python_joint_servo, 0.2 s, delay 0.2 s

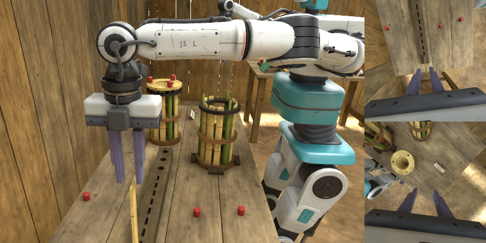R joints 118 90 -95 118 101 -110 -1, 321 -429 349, 0 0 -100, 51 -86 0, 54. L joints 107 48 -118 41 109 -89 -100, 553 533 292, -1 0 -100, -100 0 1, 28. Torso joints 390. Base. Camera 419 957 608, 7 -91 -41, -100 -8 2
right.servo_j([2.051, 1.575, -1.653, 2.062, 1.760, -1.920, -0.018])
right.gripper.move(0.054)
left.servo_j([1.871, 0.844, -2.063, 0.717, 1.900, -1.557, -1.747])
left.gripper.move(0.028)
torso.move(0.390)
base.move(0.000, 0.000, 0.000)

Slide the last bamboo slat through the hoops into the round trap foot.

left.servo_j([1.838, 0.854, -2.054, 0.736, 1.891, -1.517, -1.735])
